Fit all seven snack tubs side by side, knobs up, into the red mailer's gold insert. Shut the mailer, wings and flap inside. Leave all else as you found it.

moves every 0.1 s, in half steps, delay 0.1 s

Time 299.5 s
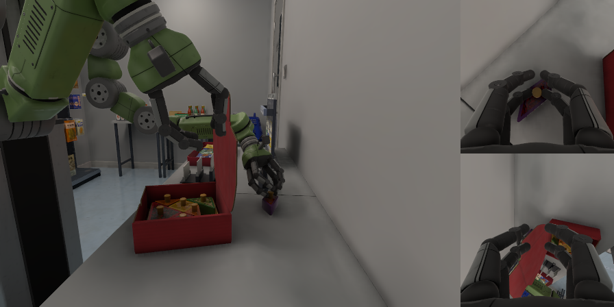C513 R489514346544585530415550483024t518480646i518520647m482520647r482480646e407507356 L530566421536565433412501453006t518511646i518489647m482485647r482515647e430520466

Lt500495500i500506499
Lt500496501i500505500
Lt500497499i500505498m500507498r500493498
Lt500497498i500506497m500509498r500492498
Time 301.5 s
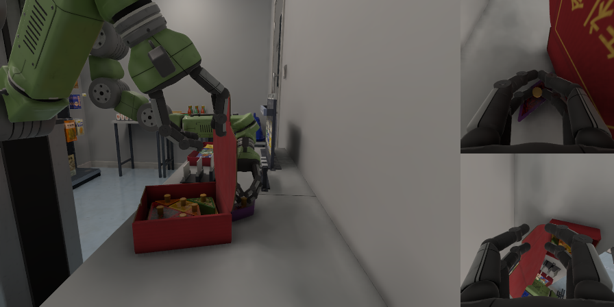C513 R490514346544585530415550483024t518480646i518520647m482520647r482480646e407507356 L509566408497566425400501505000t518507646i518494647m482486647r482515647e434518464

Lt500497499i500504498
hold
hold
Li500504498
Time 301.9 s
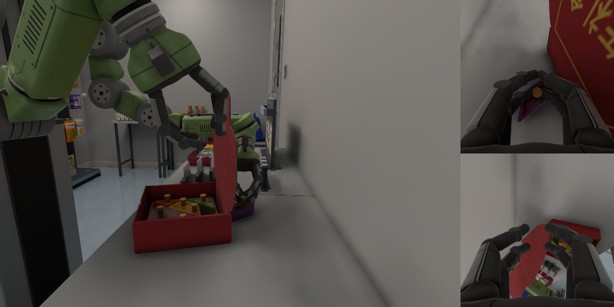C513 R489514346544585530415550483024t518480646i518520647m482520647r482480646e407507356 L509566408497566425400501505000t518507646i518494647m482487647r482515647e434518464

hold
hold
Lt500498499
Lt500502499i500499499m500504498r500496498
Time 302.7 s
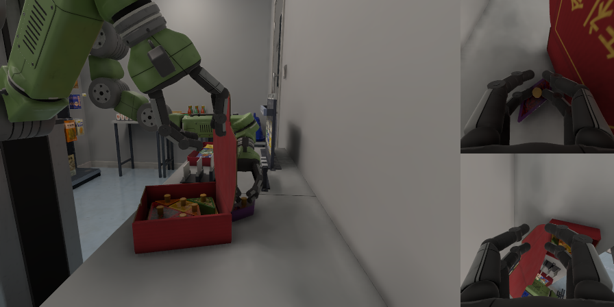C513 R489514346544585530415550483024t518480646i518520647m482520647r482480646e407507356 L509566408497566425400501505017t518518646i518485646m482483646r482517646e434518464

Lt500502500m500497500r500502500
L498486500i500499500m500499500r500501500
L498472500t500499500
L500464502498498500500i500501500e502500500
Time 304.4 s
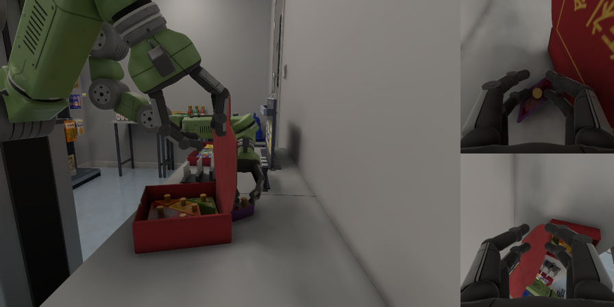C513 R489514346544585530415550483024t518480646i518520647m482520647r482480646e407507356 L509567408497565424400500503025t518520646i518480647m482479647r482520646e434519464

Lt500496500i500505500m500505500r500496500
hold
Lt500496500i500505500m500505500r500496500
Lt500496500i500506500m500505500r500496500
Lt500496500i500505500m500505500r500496500
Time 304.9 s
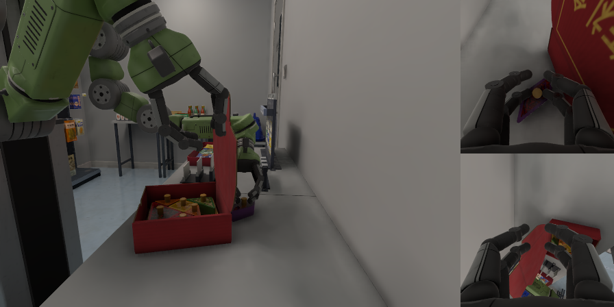C513 R489514346544585530415550483024t518480646i518520647m482520647r482480646e407507356 L509567408497565424400500503017t518517646i518484647m482484647r482517646e434519464

Lt500496500i500506500m500505500r500495500
Lt500496501i500506500m500500499r500501500
Lt500496500i500506499m500500499
Lt500495500i500506499r500501499
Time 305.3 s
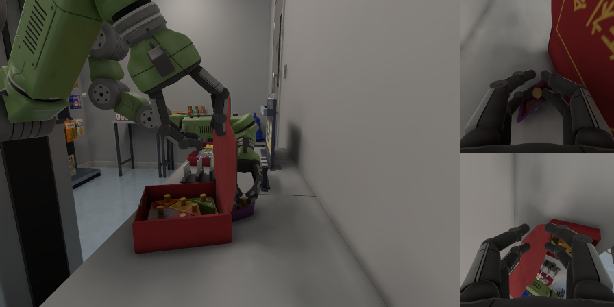C513 R489514346544585530415550483024t518480646i518520647m482520647r482480646e407507356 L509566408497565424400500503006t518512646i518490647m482486647r482515647e434519464

Lt500494500i500504500
hold
Lt500498499i500503499m500504499r500496499
L501490504500498500500t500498498i500505497m500505498r500494498
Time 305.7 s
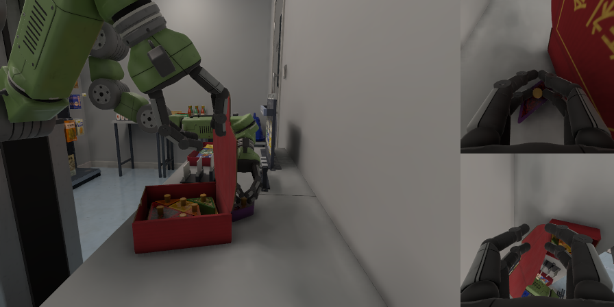C513 R489514346544585530415550483024t518480646i518520647m482520647r482480646e407507356 L509567408497565424400500503000t518507647i518494647m482485647r482517646e434519464

L505474507500492500500t500496497i500508496m500507498r500492498
L519464515500482500500i500507497
L538468525500472498500i500506498
L551480533500466498500t500496499
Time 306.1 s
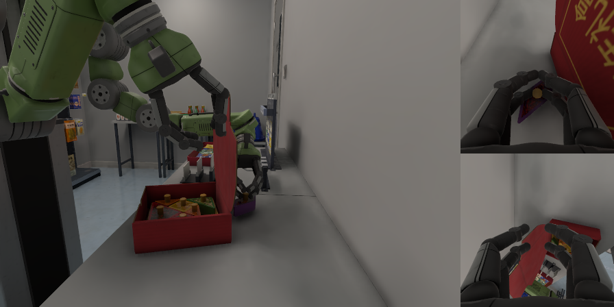C513 R489514346544585530415550483024t518480646i518520647m482520647r482480646e407507356 L511562410502565424400500497000t518507646i518495646m482487646r482515646e433518465

L556490536500462500500
L556502536500460500500
L554512534500462500500
L544522528500468498500
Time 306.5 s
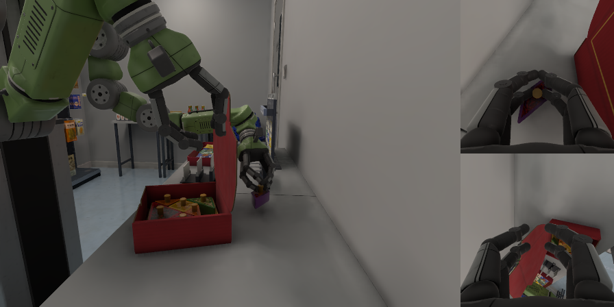C513 R489514346544585530415550483024t518480646i518520647m482520647r482480646e407507356 L523561417522565428404499471000t518507647i518495647m482487646r482515646e432519466

L528530517500478498500t500497498
L510526508500486500500i500505497
L501514504
hold
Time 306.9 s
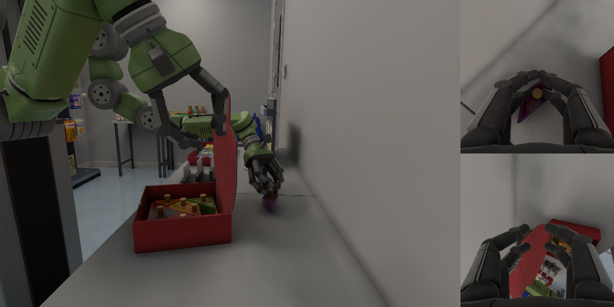C513 R489514346544585530415550483024t518480646i518520647m482520647r482480646e407507356 L530566421533565432411499455000t518508647i518495647m482487646r482514646e432520467

L498498500502500498500i500505498
hold
Li500504498
Lt500499499i500503499m500505499r500495499
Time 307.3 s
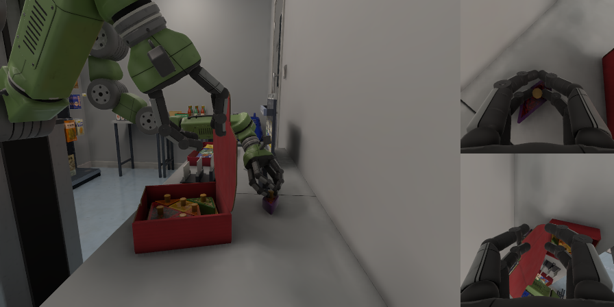C513 R489514346544585530415550483024t518480646i518520647m482520647r482480646e407507356 L530567421535565433411500455000t518508646i518495646m482487646r482514646e431521467

Lt500505500i500495500m500500499r500499500
Lt500512500i500486501m500495500r500504500
Lt500513500i500484500m500494500r500505500
Lt500509500m500494500r500505500
Li500494500
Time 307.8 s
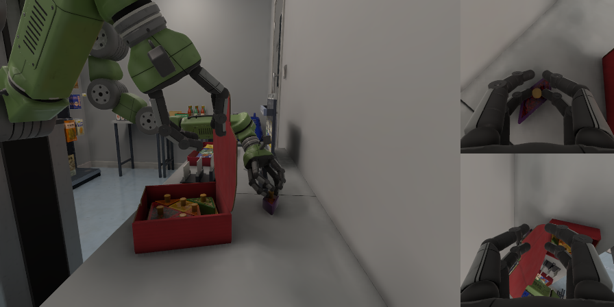C513 R489514346544585530415550483024t518480646i518520647m482520647r482480646e407507356 L530566421535565433411500455017t518518646i518485647m482483647r482517646e431521467

Lm500498500
Lt500499500
L498488500i500501500
L498470500
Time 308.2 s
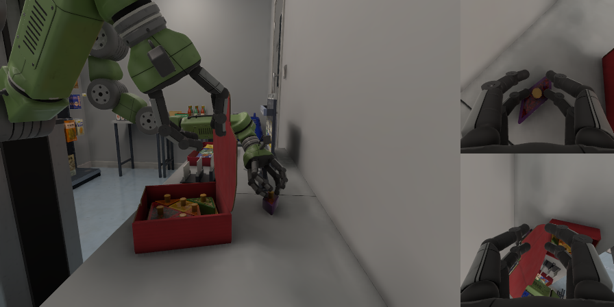C513 R489514346544585530415550483024t518480646i518520647m482520647r482480646e407507356 L530566421534565433411500455026t518521646i518479647m482480647r482520647e431521467

L501456504
L504454509500498500500
L502470508
L494496499500498500500
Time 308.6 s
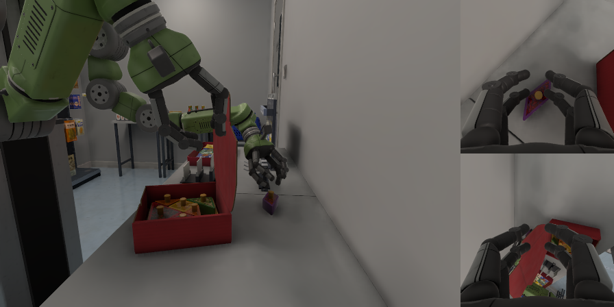C513 R489514346544585530415550483024t518480646i518520647m482520647r482480646e407507356 L531558422535565433411500454024t518520646i518480647m482480647r482520647e432519467

L491510494
L493508495
hold
hold
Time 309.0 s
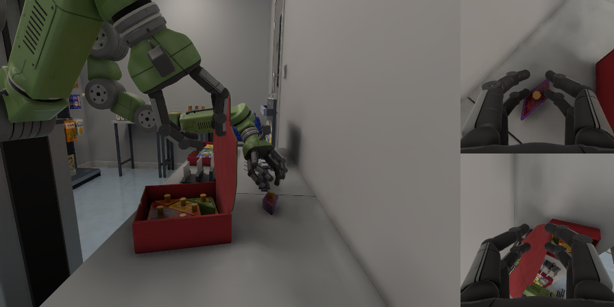C513 R489514346544585530415550483024t518480646i518520647m482520647r482480646e407507356 L530559421536565433412500453024t518520646i518480647m482480647r482520647e430519467

hold
L500498500500494500500
L500498500500490500500
L500500498500484500500
L498502498500482500500
